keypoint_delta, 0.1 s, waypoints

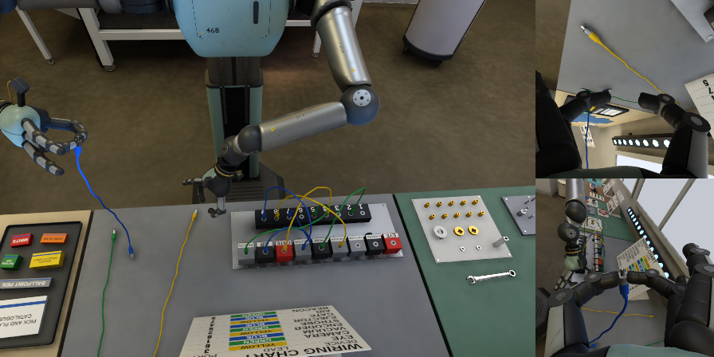R -358 533 437, 95 24 -21, -9 -43 -90, 6, tips 0 -14 128, 23 78 145, 0 9 130, -23 79 145. L -147 902 499, -40 87 -30, 59 -1 -81, 32, tips 0 25 129, 23 -101 131, 0 -24 131, -23 -102 129. Base. Camera 1049, 4 83 56, 100 -5 0

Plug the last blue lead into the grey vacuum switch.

R508473447498498490497504499t500515490i500500500m500477482r500500500 L501501500496499502500498495t500500500i500498498m500500500r500500500 B500500500
